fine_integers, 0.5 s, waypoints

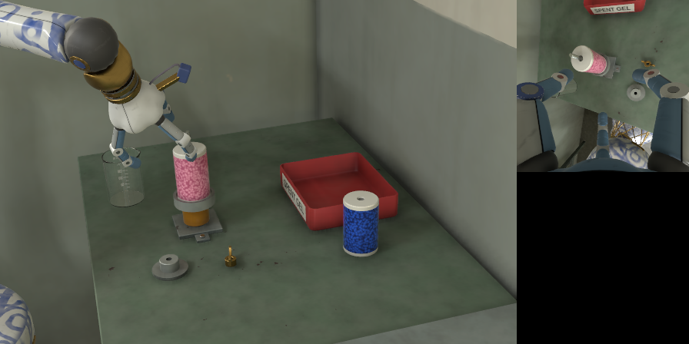R 459 204 217, 27 49 -83, -12 -84 -53, 96, tips 0 -56 146, 48 28 146, -48 28 147. Camera 600 -927 706, 1 90 -44, 100 -4 -5
45927,20430,21749,-25699,2535,-3131,9558,0,-5585,14647,4839,2780,14618,-4829,2778,14654

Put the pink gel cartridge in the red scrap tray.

47795,29755,18197,-23184,2720,-4145,9577,0,-5599,14630,4870,2808,14616,-4845,2770,14637
